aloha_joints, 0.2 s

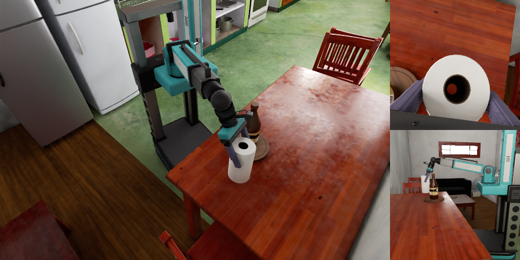R joints 14 100 133 15 -79 143, 781 -114 970, 40 17 -90, 38 -93 0, 94. Torso joints 578. Camera 1172 -548 1711, -61 34 -72, 53 85 -5
[0.249, 1.745, 0.133, 0.267, -1.381, 2.502, 0.74, 0.578]

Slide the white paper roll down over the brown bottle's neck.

[0.234, 1.801, 0.129, 0.259, -1.430, 2.531, 0.74, 0.579]
